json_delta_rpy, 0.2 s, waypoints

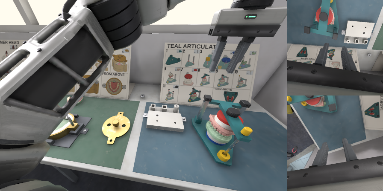R 466 -237 238, 0 0 -100, 99 12 0, 36. L 453 -53 237, 0 0 -100, -12 99 0, 32. Base. Camera 121 36 326, 75 33 -57, 40 -91 0

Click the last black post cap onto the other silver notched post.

{"done": true}
